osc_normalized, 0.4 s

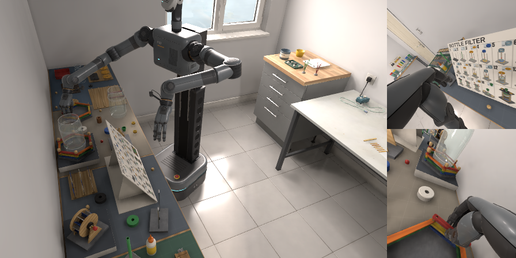R 631 -416 65, 0 0 -100, 85 53 0, 4, tips 17 36 123, 24 58 125, 6 57 124, -13 42 57. L 544 340 271, 0 1 -100, -87 -50 0, 96, tips 17 13 122, 29 -106 123, 6 -107 125, -18 -107 121. Base. Camera 1332 1135 1143, -64 -47 -61, -63 78 6

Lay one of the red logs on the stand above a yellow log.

[0.000, 0.001, -0.053, 0.000, 0.000, 0.000, 1.00, 0.000, 0.000, 0.000, 0.000, 0.000, 0.000, 0.000, 0.000, 0.000, 0.000, 0.000, 0.000, 0.000, 0.000, 0.000, 0.000, 0.000, 0.000, -1.00, 0.000, 0.000, 0.000, 0.000, 0.000, 0.000, 0.000, 0.000, 0.000, 0.000, 0.000, 0.000, 0.000, 0.000, 0.000]
